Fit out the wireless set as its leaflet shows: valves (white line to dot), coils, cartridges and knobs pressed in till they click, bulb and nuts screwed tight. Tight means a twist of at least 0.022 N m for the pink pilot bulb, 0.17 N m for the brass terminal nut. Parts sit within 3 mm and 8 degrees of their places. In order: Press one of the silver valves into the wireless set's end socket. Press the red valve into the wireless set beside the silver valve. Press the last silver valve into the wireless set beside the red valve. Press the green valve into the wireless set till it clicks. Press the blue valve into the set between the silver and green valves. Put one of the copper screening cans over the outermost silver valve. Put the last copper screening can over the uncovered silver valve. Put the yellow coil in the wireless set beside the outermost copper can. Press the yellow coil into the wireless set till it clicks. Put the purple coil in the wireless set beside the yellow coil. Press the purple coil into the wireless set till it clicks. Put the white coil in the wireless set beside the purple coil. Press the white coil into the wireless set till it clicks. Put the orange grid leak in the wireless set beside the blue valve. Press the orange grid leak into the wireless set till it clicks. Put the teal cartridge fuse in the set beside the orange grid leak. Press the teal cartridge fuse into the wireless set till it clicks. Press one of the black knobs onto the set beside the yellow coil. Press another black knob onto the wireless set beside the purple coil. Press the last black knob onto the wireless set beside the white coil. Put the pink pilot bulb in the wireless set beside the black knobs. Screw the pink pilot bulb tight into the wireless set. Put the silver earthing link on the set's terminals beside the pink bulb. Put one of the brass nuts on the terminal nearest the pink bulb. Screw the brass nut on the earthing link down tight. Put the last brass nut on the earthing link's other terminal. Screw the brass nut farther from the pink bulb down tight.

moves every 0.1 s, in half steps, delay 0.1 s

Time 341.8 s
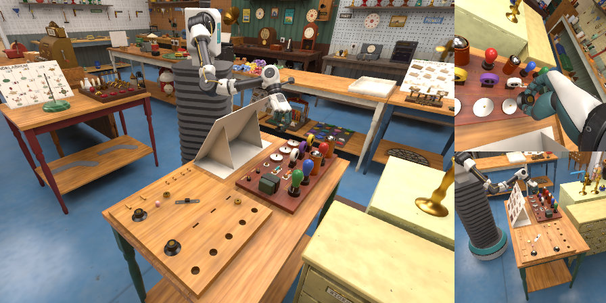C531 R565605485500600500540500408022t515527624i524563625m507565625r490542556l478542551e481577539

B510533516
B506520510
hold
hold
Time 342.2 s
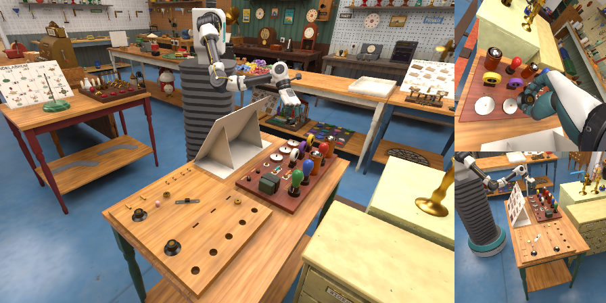C531 R577605501500600499544499410022t516527624i524563625m506565625r490543556l478542551e492576552

hold
hold
hold
hold
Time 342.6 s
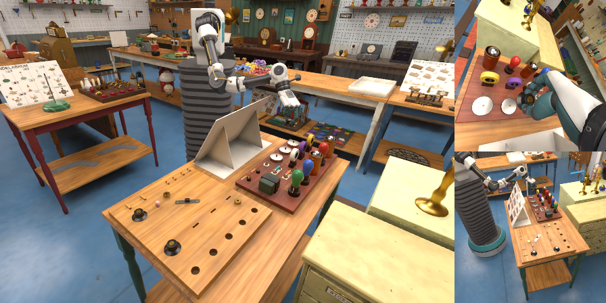C531 R576605499500600500544500410022t516527624i524563625m506565625r490543556l478542551e493577553

hold
hold
Rt501515496m500494498
hold
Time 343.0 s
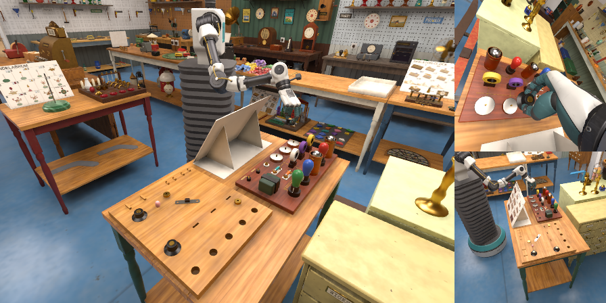C531 R576605500500600500544500410022t516527624i524563625m506565625r490543556l478542551e493577553

hold
R515512518500508500500
R531532536500518500500
R547548552500524500500
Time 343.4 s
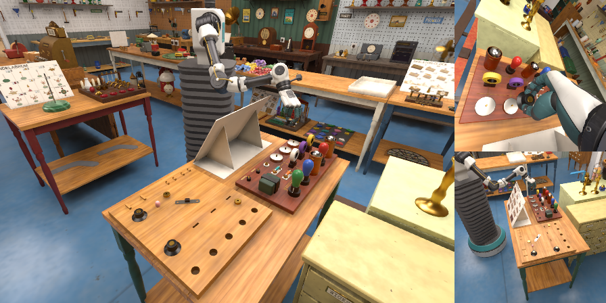C531 R578607501500600500540500409022t516527624i524563625m506565625r490543556l478542551e494577554

R550556555498526501500
R546560550498524501500
R537562540500520500500
R524558528500514500500
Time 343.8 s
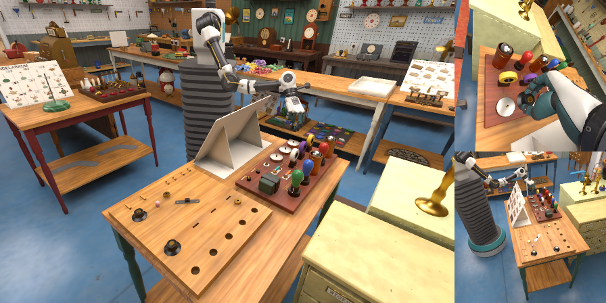C531 R587619511500600500524500403022t516527624i524563625m506565625r490543556l478542551e508581569

R513554519500508500500t500515496i499492498
R505544509499504498500
R499534504
R499518503
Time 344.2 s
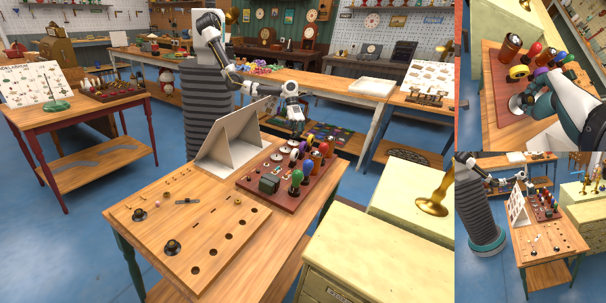C531 R590630514500600500519500402022t514527624i524563625m506565625r490543556l478542551e513581575

hold
R499496503
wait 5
R496496501
hold
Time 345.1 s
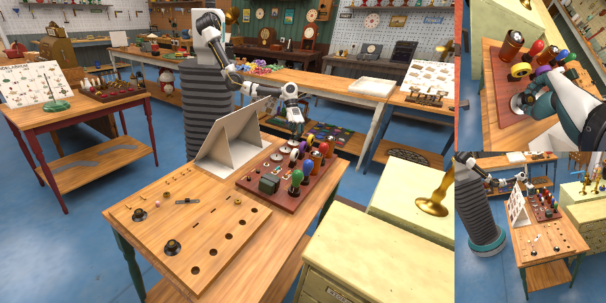C531 R590632514500600500519500402022t514527624i524563625m506565625r490543556l478542551e513582575

hold
hold
R499498503
R498502501
R498504501
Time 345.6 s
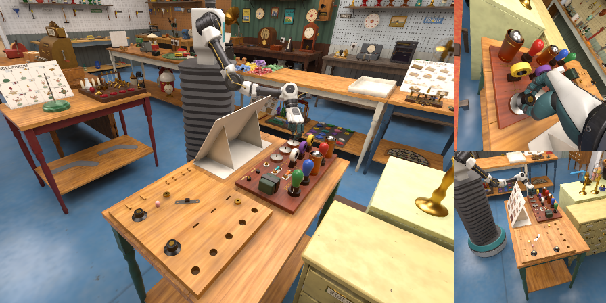C531 R590632514500600500519500402022t514527624i524563625m506565625r490543556l478542551e513582575

R498506501t503515496i498491498
R498506501
R497506503
R497506503
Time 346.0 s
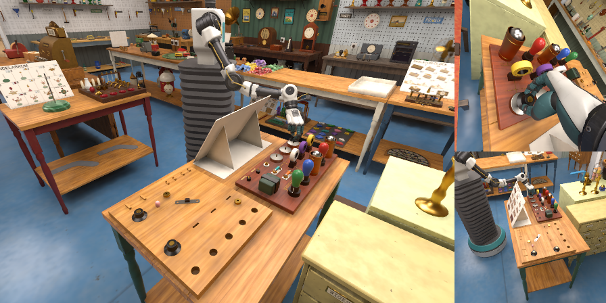C531 R590634513500600500519500402022t515527624i524563626m506565625r490543556l478542551e513582575

R497506503
R498504501
R498504501
R498508501
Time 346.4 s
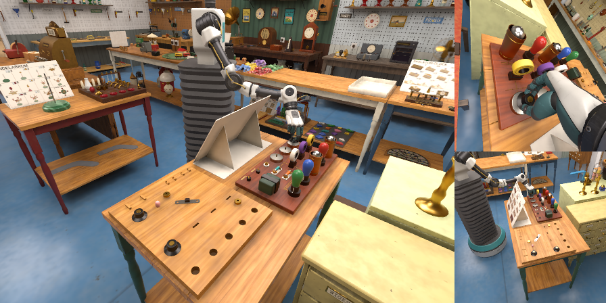C531 R590635513501600500519500402022t515527624i524563626m506565625r490543556l478542551e513582575

R498510501
R500496500
R499496503
hold
